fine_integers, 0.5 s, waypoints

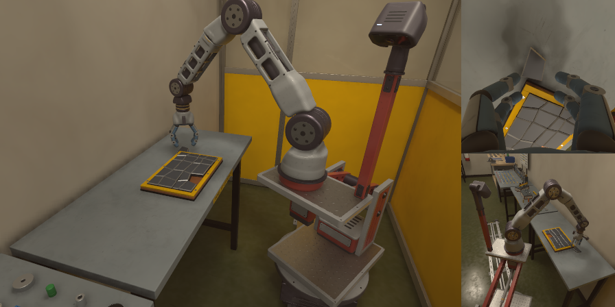R 471 -517 60, -1 -1 -100, -88 47 1, 56, tips 18 -36 147, 18 36 146, -18 36 146, -18 -37 146. Base. Camera 1051 476 546, -59 -68 -43, -76 65 2
47129,-51661,6009,16084,-26851,5,5593,1832,-3619,14662,1842,3574,14640,-1842,3566,14623,-1842,-3679,14645,0,0,0

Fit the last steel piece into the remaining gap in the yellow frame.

46560,-53881,3646,12018,-28987,78,5622,1832,-3641,14665,1842,3534,14647,-1842,3599,14627,-1842,-3690,14666,-2,5,2
